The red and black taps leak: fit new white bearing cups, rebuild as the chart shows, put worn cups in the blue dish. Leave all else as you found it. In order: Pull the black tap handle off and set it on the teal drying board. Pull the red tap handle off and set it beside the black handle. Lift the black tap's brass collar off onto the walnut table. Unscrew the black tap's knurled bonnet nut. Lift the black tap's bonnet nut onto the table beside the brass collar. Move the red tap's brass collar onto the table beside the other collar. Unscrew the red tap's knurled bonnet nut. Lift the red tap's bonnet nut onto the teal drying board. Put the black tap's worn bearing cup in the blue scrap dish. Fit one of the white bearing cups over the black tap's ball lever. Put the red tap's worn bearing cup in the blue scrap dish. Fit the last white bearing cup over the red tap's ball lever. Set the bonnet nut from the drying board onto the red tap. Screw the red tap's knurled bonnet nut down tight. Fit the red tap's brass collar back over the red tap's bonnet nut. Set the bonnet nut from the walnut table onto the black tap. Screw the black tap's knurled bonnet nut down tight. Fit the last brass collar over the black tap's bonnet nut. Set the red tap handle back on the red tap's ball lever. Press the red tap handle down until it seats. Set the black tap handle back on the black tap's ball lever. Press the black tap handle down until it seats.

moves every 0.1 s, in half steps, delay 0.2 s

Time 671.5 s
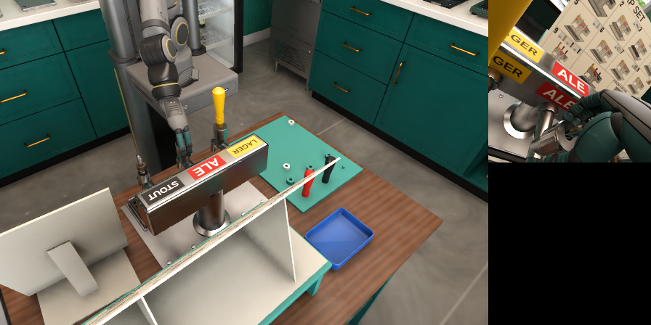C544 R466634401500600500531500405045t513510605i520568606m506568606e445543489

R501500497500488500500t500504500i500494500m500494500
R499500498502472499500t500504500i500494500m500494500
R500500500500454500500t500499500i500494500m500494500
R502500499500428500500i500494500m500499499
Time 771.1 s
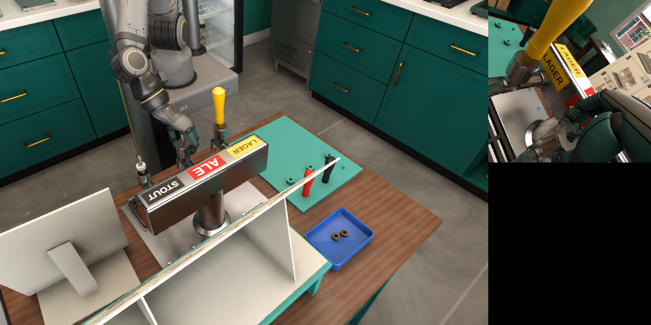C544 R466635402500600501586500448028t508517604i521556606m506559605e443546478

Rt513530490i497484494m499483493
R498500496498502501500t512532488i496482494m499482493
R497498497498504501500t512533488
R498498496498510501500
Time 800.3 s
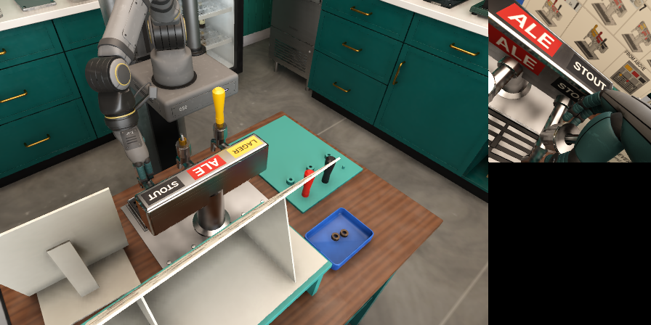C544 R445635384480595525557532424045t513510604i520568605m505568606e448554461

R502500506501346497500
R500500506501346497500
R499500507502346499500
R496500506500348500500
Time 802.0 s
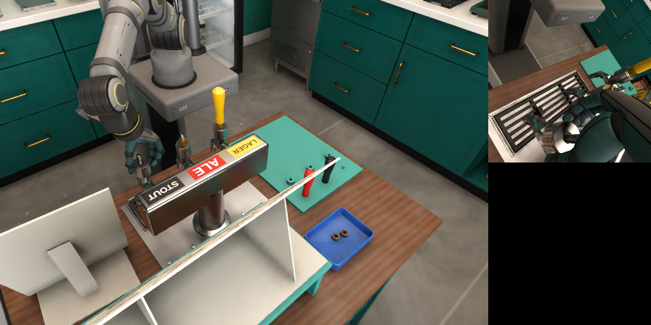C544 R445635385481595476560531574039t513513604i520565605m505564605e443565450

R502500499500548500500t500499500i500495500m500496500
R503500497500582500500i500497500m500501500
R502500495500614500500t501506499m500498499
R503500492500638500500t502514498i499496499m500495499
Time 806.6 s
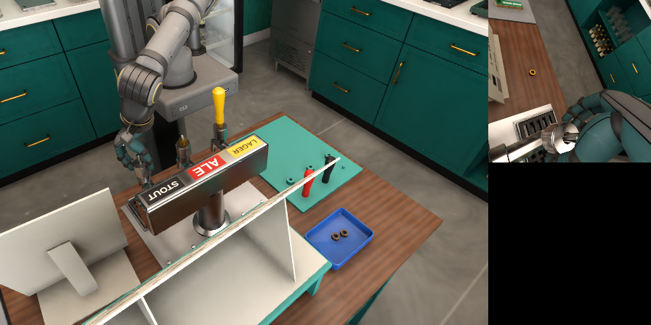C544 R444635384531595494407532521045t512510605i520568605m505567605e474565459

R504500494498346501500
R504498494499346503500
R504498494498346501500
R507498495498346501500
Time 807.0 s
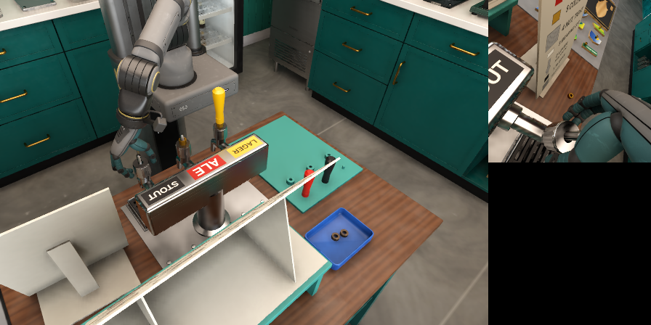C544 R444635384526595519423532445045t512510605i520568605m505568605e467557465

R507498495500346500500
R507496497498346501500
R506496498498346501500
R507496501499346498500
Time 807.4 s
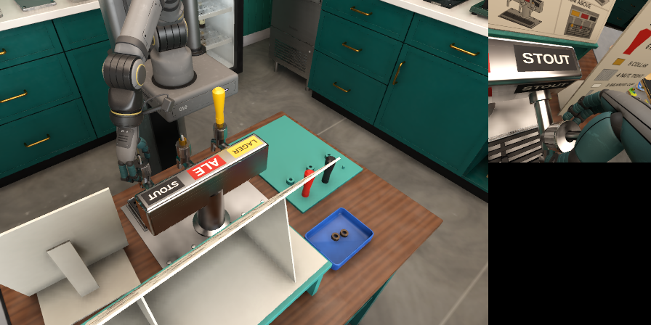C544 R444635384500595532500532405045t512510605i520568605m505568605e455553465

R505498502499346498500e458516470
R506500504499346498500
R506500504499346498500
R505500507499346498500
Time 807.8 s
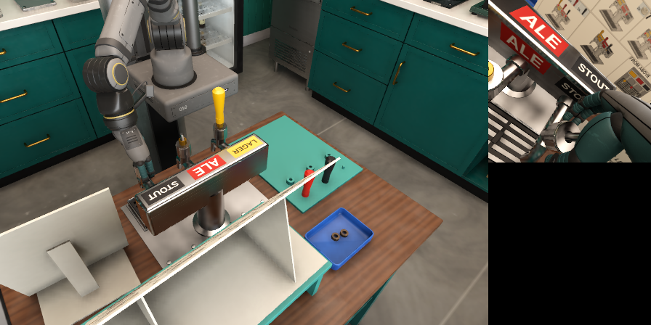C544 R444635384479595523563532429045t512510605i520568605m505568605e448554462

R502500506501346497500
R500500506502346499500
R499500507502346499500
R499500507500346500500
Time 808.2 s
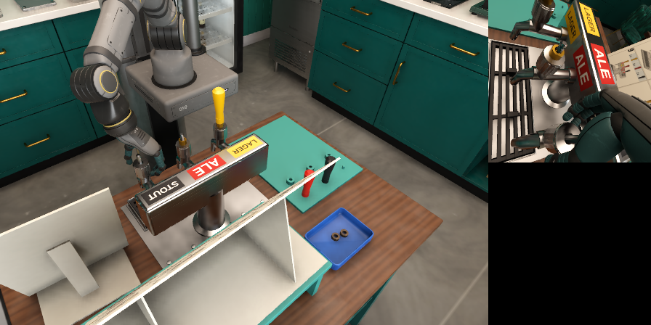C544 R445635384469595497594531510045t512510605i520568605m505568605e443559455

R496500506500354500500
R497500503500394500500
R498498501502438499500
hold
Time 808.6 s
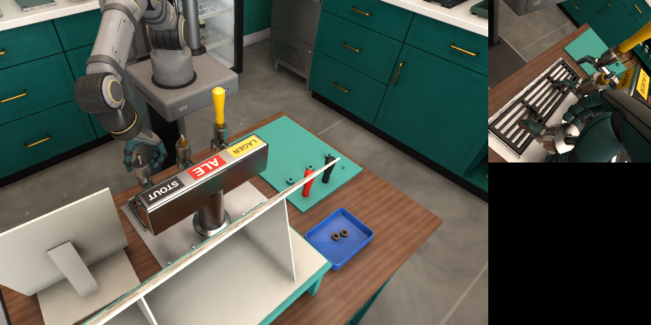C544 R444635385479595477564532570045t512510605i520568605m505568605e443564451

R500500500
hold
hold
R500500500500502500500t500504500i500497500m500498500
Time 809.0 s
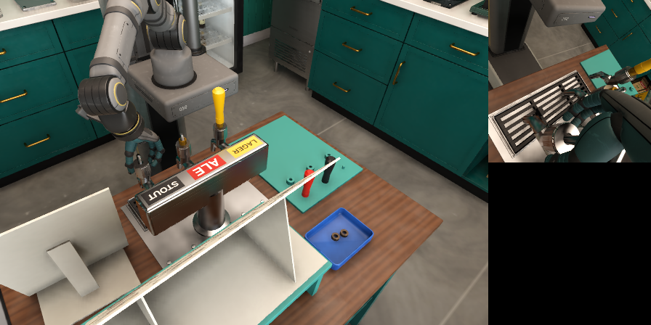C544 R444635385481595476559531575045t512511605i520568605m505568605e443565450

R500500500500504500500t500506500i500495500m500495500
R502498499498508501500i500495500
R502498499498514501500t500505500i500495500m500495500
R502498499500528500500t500499500i500495500m500496500
R502500499500548500500i500495500m500496500
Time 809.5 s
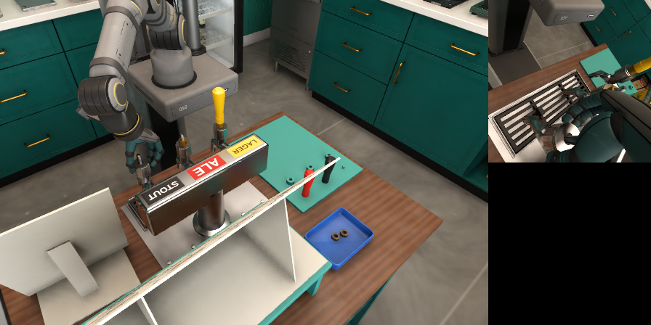C544 R444635385479595476563531571035t512515605i520562605m505562605e443564451

R503500497500582500500i500495500m500501500
R502500495500614500500t501505500i500499500m500499500
R503500492500636500500t501512498i499497499m500496499
R503500490499648498500t502516497i499494498m500493498
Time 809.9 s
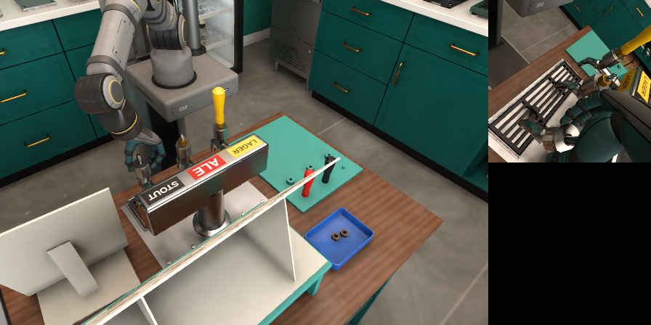C544 R445635385472595485584531545035t512513605i521560606m505562605e442562452

R501500491499652498500t501512497m500494498
R498498490499654498500t501510498
R496498491500654500500i499495499
R494498491500654500500
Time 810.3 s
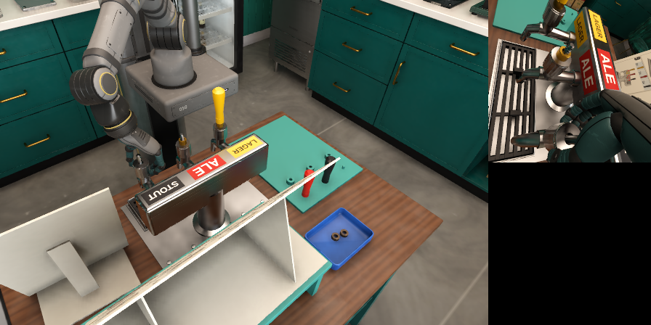C544 R445635384470595510590531470031t512517604i521559605m506561605e444557458

R493498494498654501500
R491498495498652501500e552482533
R490498497498652501500t500511498i499494499m499493498
R491498499500652500500t501513498i498493499m499492498
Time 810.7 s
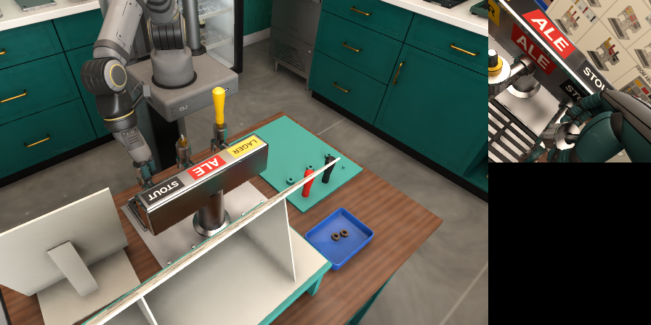C544 R445635384487595529538532413031t513517604i521560605m506562605e450553463

R490498502500654500500t501514497i498492498
R490500502500654500500
R491500504501654502500t500513497m500491498
R491500506501654502500
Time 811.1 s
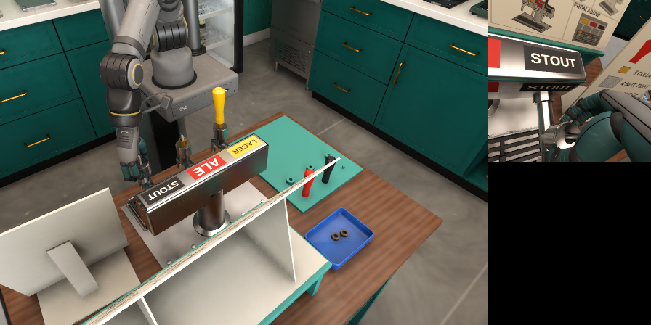C544 R444635384514595529462532413031t513517604i520560605m505562605e460553466

R493498509501654502500
R496498510501654502500
R497498510501654502500
R500498511501654502500
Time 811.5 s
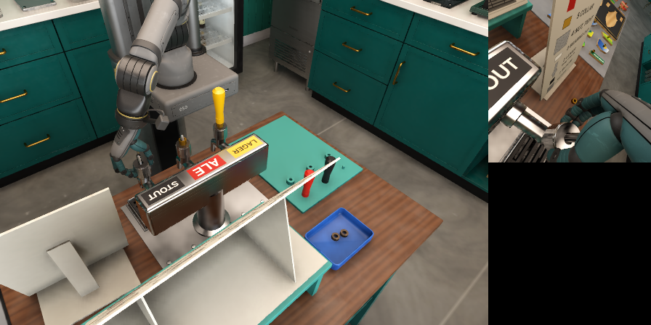C544 R444635384530595509410532471031t513517604i520560605m505561605e470559463

R502498510503654501500t499514497
R504498509502654499500t498512498i499494499m500494498
R504500509502654499500t498514497i499493499m500493498
R506500509500646500500t498509498i500495499m500495498
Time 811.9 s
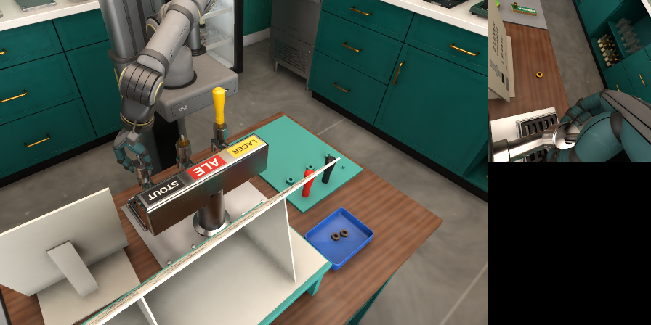C544 R444635384527595484418531548031t513517604i520560605m505561605e474568456

R505498507500606500500
Rt500510498i499495499m500494498
R503498503t500513497
R503498503500508500500t501515497i499494499m499493498
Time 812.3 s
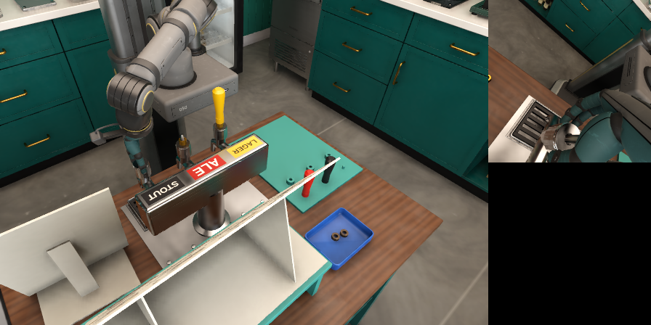C544 R444635385512595471463531588031t511516604i521559605m506561605e472573451

Ri499494499
Rt501515497
hold
R501498502500500500500
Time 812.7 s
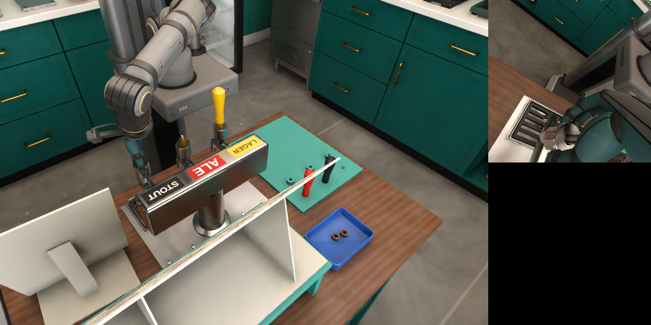C544 R444635385510595471467531589031t512516604i521559605m505561605e472574450

hold
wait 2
R501498502499494498500t500513498i499495499
R503498501499488498500t500505499i500498499m500498499
R501498502499472498500t500499500i500501500m500501500
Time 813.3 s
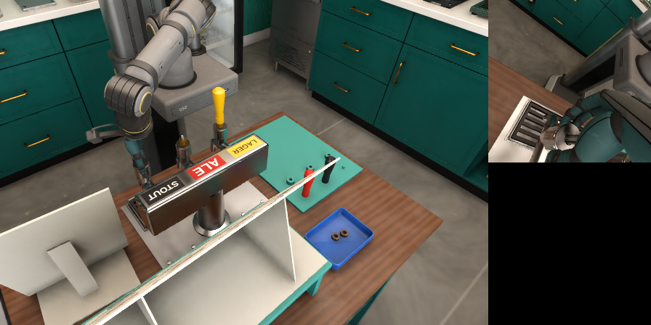C544 R444636385510595471467530589031t512516604i521559605m505561605e472574450

R500498500499450498500t500499500i500501500
R497498499499416498500t499498500i500502500m500502500
R497498497500382500500t499498500i500502500m500503500
R496498495498360501500t499496500i500505500m500505500
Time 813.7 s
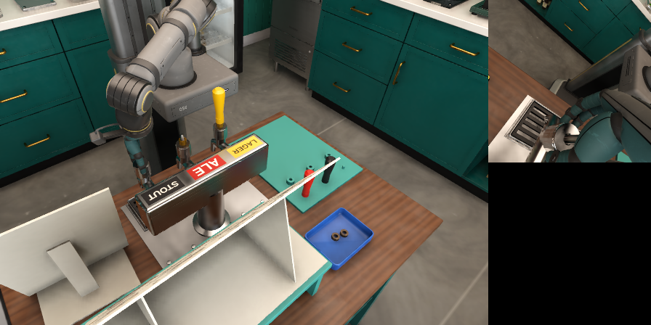C544 R444635385520595476443531576036t513513604i521562605m505562605e473572452

R497500493498350501500i499507500m500505500
R499500492500346500500t500498500i499506500
R499500492501346502500
R501500493501346502500i500501500
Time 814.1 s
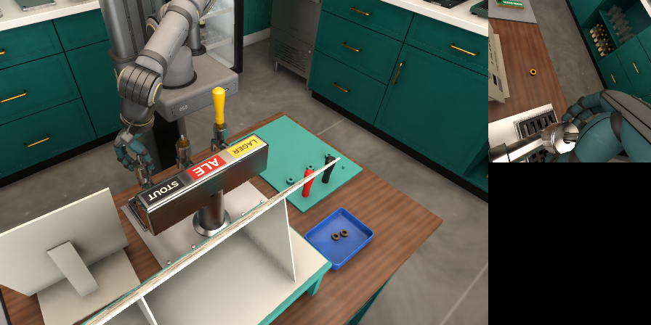C544 R444635384531595493408532521044t512510604i520567605m505567605e473565459

R503498492498346501500
R504498494498346501500
R506498493498346501500
R507498495498346501500
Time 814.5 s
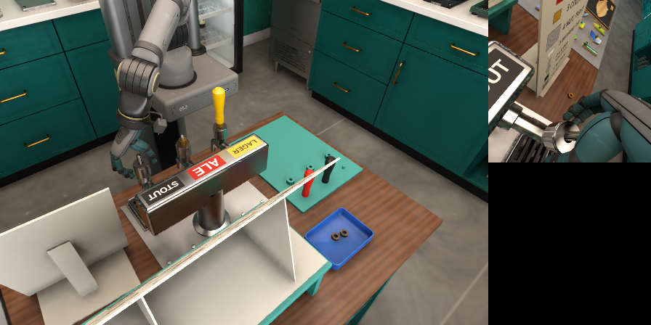C544 R444636384526595519423532445045t512510604i520568605m505568605e466556464

R507498497498346501500
R506498498498346501500
R506496500498346501500
R506498500499346498500
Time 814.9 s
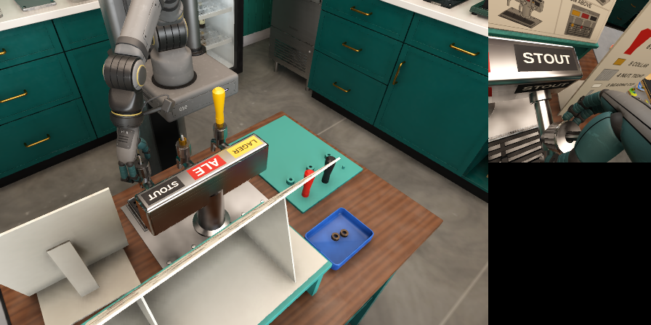C544 R444636384503595532490532406045t512510604i520568605m505568605e455552465

R507498501501346497500
R506500504501346497500
R506498504499346498500e469528461
R505500507499346498500
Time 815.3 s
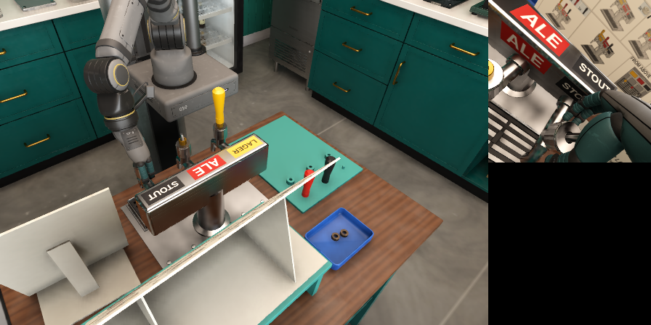C544 R445635384476595521570532437045t512510604i520568605m505568605e446554462

R502500506499346498500
R500500506501346497500
R499500507502346499500
R497500508502346499500
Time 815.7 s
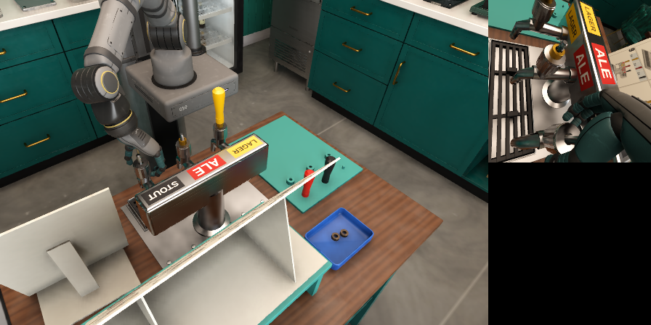C544 R445635384468595499595532500045t512510604i520568605m505568605e443559456

R496500506500354500500
R497498503502394499500
R498498501500438500500
hold
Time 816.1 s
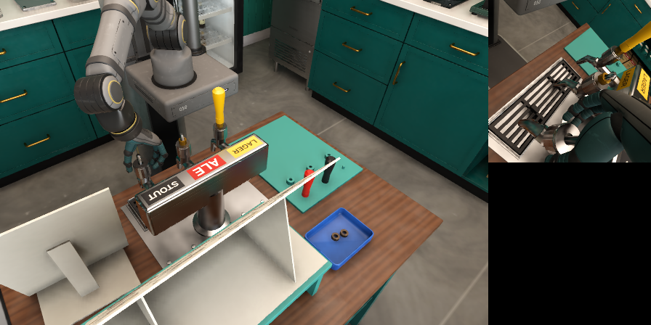C544 R444635385478595477567531567045t512510604i520568605m505568605e442564451

R500500500500492500500
hold
hold
R502500499500502500500t500503500i500497500m500498500
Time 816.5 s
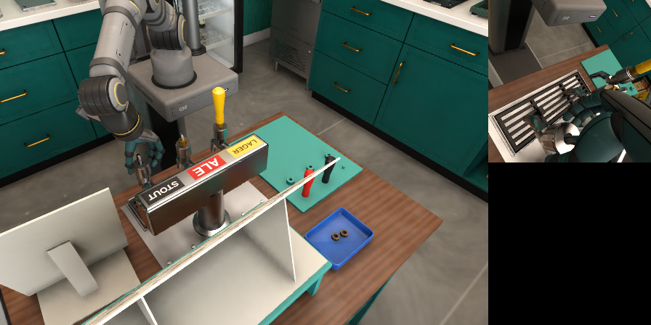C544 R444635385481595475559531574045t512510604i520568605m505568605e442564451

R502500499500506500500t500505500i500495500m500496500
R502500499500508500500i500495500
R500500500500514500500t500505500i500495500m500496500
R502500499500528500500t500501500i500495500m500496500
R502498499500548500500t500499500i500495500m500496500
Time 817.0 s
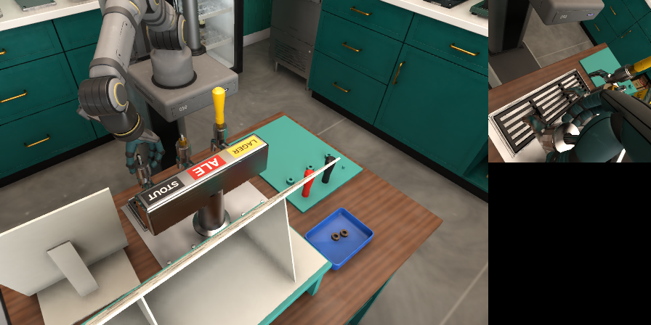C544 R445635385480595476563531571036t512514605i520562605m505563605e442564451

R503498497500582500500i500495500m500496501
R502498495500614500500i500501500m500496500
R503500492500636500500t501503500i499499500m500499500
R501500491500648500500t501510499i499496499m500497499
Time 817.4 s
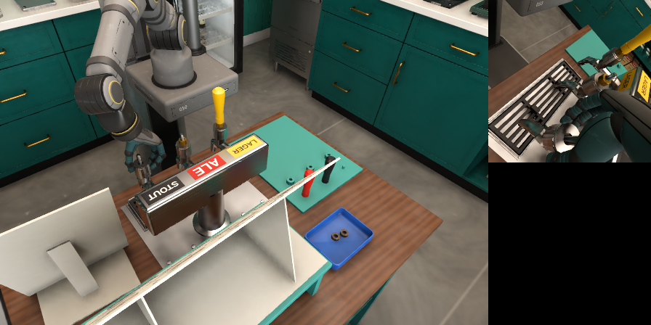C544 R445635385471595488588531537035t512513605i521560605m505560606e442562452

R498500490500652500500t502516497i499492498m500494497
R497500493499654498500t502517496i499491498m500492497
R495500493499654498500t502517497i499490498m500490497
R495498493499654498500t502516497
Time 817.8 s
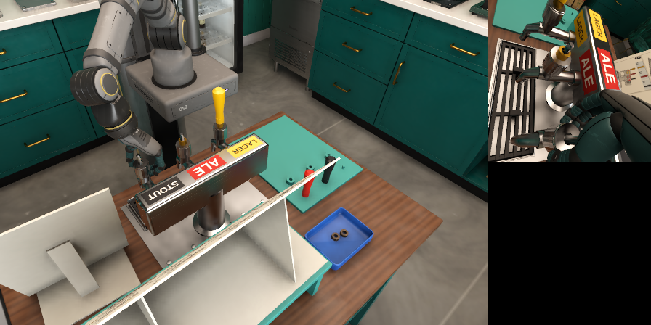C544 R445636384470595510590532470031t512516604i521559605m505561605e443557458

R493498494500652500500
R492500497500652500500e552482533
R491500499498652501500
R492500501498654501500
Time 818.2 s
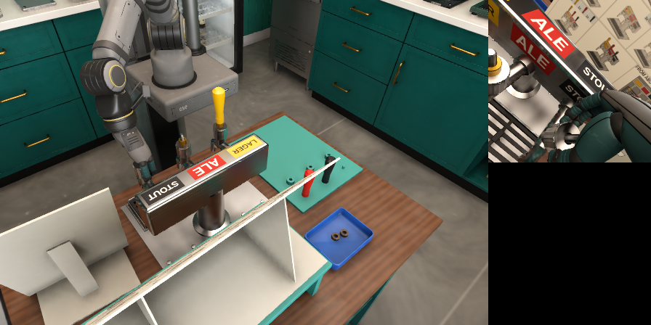C544 R445636384488595529538531413031t512517604i521559605m506561605e449553463

R490500502501654502500
R491500504501654502500
R491500506501654502500
R494500507501654502500
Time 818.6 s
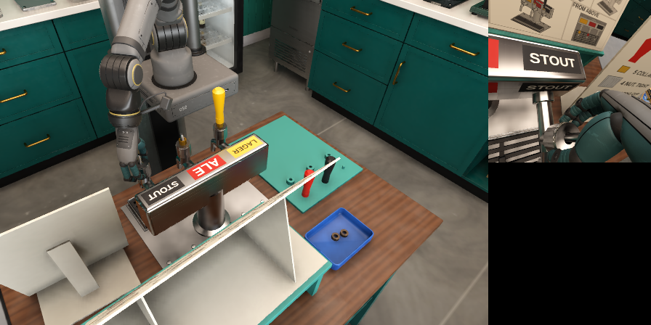C544 R444636384514595528461531413031t512517604i521559605m506561605e459553466

R495500509501654502500
R497500510501654502500
R498500512503654501500
R500498511503654501500
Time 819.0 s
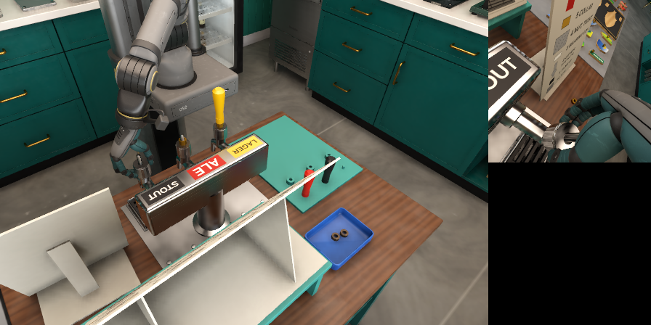C544 R444636384530595509410531471031t513516604i521559605m506561605e469559463

R504498509503652501500t501514497i498491498m499491497
R504500509500652500500t501512498i498492499m499492498
R506500509500652500500t501511498i498493499m500493498
R507500506500646500500m500493498
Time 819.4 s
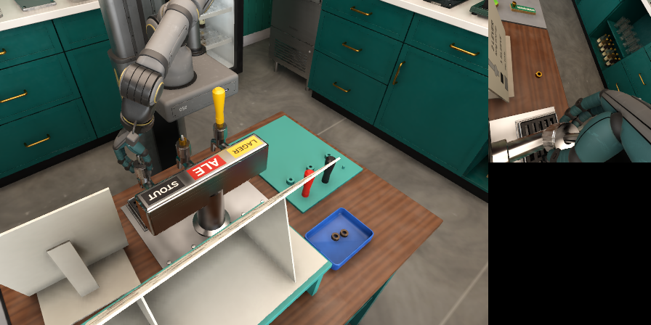C544 R444636384527595484418531548031t513516604i521559605m505561605e474568456

R506500504502606499500
R505500502502562499500
R503500501
Rm500494498
